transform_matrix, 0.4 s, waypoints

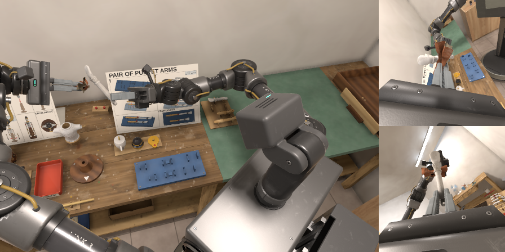R 574 27 457, 27 90 34, 82 -3 -57, 14. L 620 102 520, -34 -83 -45, -47 56 -68, 2. Base. Camera 49 292 1047, 38 -47 -80, -73 -68 5
right matrix: 0.506 0.818 0.272 0.574 -0.437 -0.029 0.899 0.027 0.744 -0.574 0.343 0.457; gripper: 0.014
left matrix: -0.816 -0.465 -0.342 0.620 0.026 0.562 -0.827 0.102 0.577 -0.684 -0.446 0.520; gripper: 0.002
base: 0.000 0.000 0.000

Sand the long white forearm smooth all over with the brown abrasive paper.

right matrix: 0.506 0.818 0.272 0.574 -0.437 -0.029 0.899 0.026 0.743 -0.574 0.343 0.457; gripper: 0.000
left matrix: -0.816 -0.455 -0.357 0.602 0.023 0.590 -0.807 0.077 0.578 -0.666 -0.471 0.495; gripper: 0.000
